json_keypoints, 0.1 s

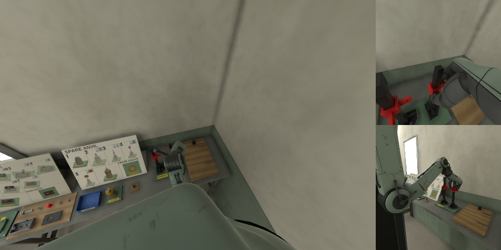R 133 485 184, -25 33 -91, 81 59 -1, 16, tips 19 33 148, 20 82 150, 8 54 76, -14 52 67. Base. Head 67 48. Camera 61 72 901, 27 61 -74, 92 -40 0
{"arm": {"points": [163.0, 445.0, 292.7, 118.9, 474.3, 183.6, 147.6, 495.3, 183.4], "thumb": [19.5, 32.9, 148.3], "index": [20.1, 81.6, 149.7], "middle": [8.4, 53.7, 75.5], "ring": [-13.8, 52.0, 66.9]}, "base": [0.0, 0.0, 0.000], "head": [1.163, 0.838]}

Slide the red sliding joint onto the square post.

{"arm": {"points": [163.1, 445.3, 291.5, 117.8, 474.1, 182.4, 148.9, 496.7, 182.2], "thumb": [19.5, 29.9, 148.3], "index": [19.1, 84.6, 149.7], "middle": [8.4, 52.9, 76.1], "ring": [-13.7, 52.1, 66.8]}, "base": [0.1, 0.0, 0.000]}
